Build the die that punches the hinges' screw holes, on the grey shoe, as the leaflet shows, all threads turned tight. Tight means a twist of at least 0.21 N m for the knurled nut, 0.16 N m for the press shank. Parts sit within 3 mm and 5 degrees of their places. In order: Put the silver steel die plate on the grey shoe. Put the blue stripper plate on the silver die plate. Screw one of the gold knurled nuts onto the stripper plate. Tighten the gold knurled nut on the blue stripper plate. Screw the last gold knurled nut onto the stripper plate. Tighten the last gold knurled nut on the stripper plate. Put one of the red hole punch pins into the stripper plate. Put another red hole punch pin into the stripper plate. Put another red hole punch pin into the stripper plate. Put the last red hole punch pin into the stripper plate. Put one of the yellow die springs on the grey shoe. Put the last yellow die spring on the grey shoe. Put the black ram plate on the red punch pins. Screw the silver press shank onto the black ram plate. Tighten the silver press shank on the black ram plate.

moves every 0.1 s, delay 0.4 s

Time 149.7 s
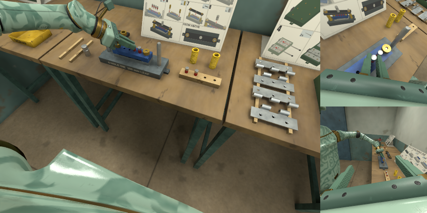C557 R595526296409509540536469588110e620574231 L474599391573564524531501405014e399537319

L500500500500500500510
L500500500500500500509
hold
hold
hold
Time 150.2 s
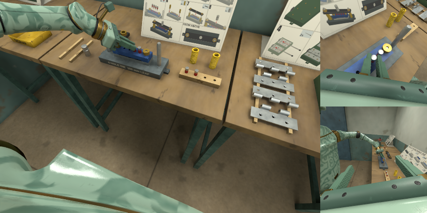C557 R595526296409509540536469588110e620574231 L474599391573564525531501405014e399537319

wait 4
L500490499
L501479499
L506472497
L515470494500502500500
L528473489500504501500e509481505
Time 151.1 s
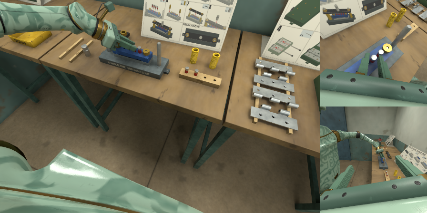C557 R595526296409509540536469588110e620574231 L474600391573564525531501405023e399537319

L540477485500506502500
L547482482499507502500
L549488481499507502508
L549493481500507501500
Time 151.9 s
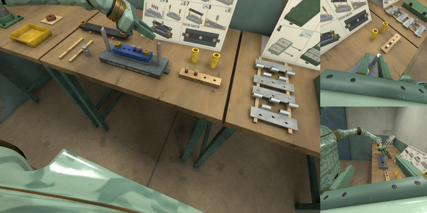C557 R595527296409509540536469588110e620574231 L497581382574566516520501402030e408525323

L539530484500506501500
L533536486500506501500
L528537489500506501500
L520530492500504501500
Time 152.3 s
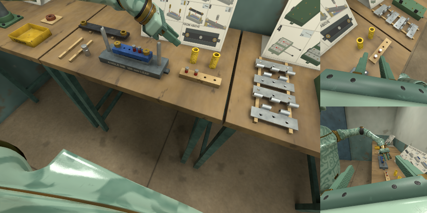C557 R594526295409509540536469588110e620574232 L522584373573568506508501400031e427524330

L512521495500503501500
L506510497
hold
hold
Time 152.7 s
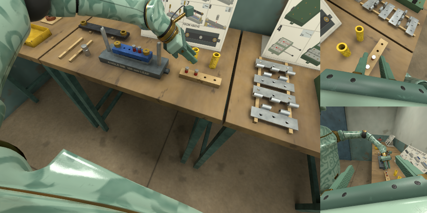C557 R594526295409509540536469588110e620574231 L536600367572570499498500400031e440534333

hold
L499506500
L500514500
L500516500
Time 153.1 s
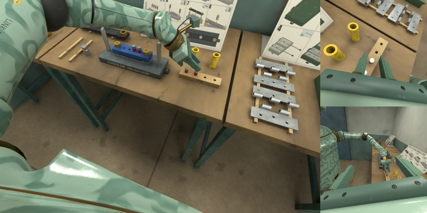C557 R594526295409509540536469588110e620574232 L539604366571570498496500400031e442536333

L499513500
L499507500
hold
hold
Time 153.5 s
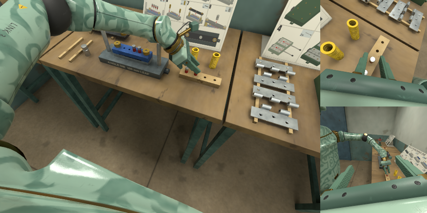C557 R594526295409509540536469588110e620574231 L539609366571570498496500400031e443539333

L500500499500500500477
hold
hold
L500499500
hold
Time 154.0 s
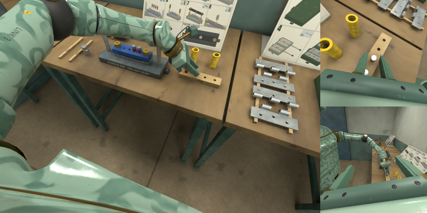C557 R594526295409509540536469588110e620574232 L539611366571570498497501400031e443541333

hold
L499490500
L499480499
L498474498
L494472498
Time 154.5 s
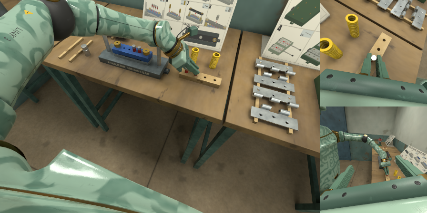C557 R594526295409509540536469588110e620574232 L539611366571570498496500400013e443541333

L485471496500499500500
L475470494500498500500e473471495
L465469493500497500500
L458469494500497500500
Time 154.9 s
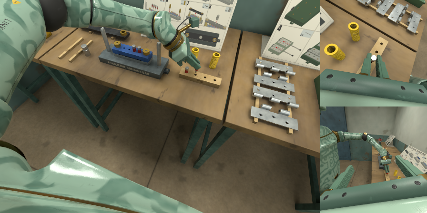C557 R594526295409509540536469588110e620574232 L538602366571570498497501400013e442536333

L453474498500497500500
L450480503499497500500
L449487509499497500500
L448493514500497501500
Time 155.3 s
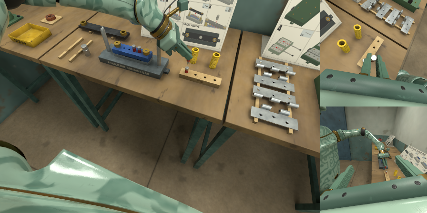C557 R594526295409509540536469588110e620574232 L523587364571570502501501400013e425521329

L449498519500497501500
L450501523500497500500
L452504528500497500500
L456507532500497500500
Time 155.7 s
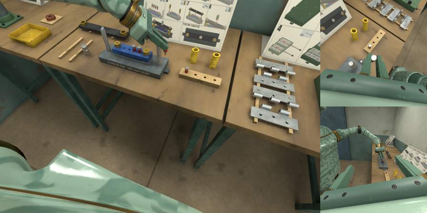C557 R594526295409509540536469588110e620574232 L501580367571570505506501400013e406520322

L462508535500497500500
L468509535500497501500
L478513527
L488517517500498500500
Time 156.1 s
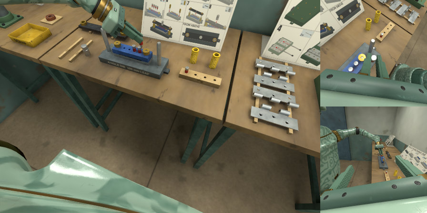C557 R594526295409509540536469588110e620574232 L480582380571570508511501401013e399526318

L494518509
L498517503
L499510500
L500503500
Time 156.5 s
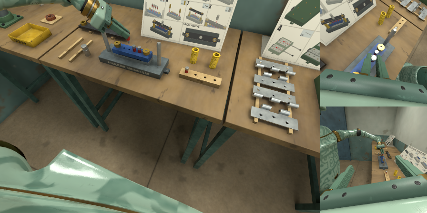C557 R594526295409509540536469588110e620574231 L469587391570571510513501401013e402529320

L500500499
hold
hold
L500503500
